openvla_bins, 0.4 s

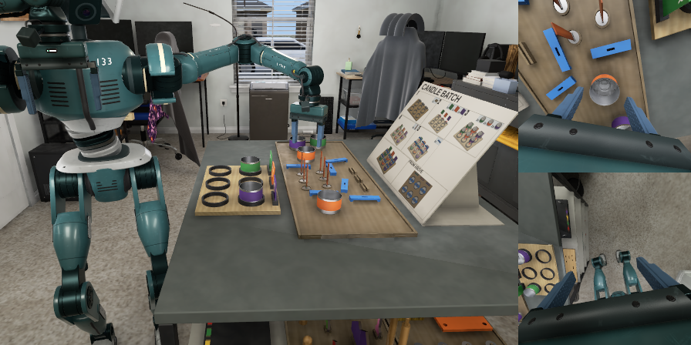R -390 -135 726, 0 92 38, -95 11 -28, 110. L 156 -103 1181, -1 92 39, -88 -19 44, 74. Base. Camera 430, 0 -92 -38

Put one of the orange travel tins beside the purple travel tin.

128 128 128 128 128 128 255 128 147 135 128 127 127 173 128 128 128
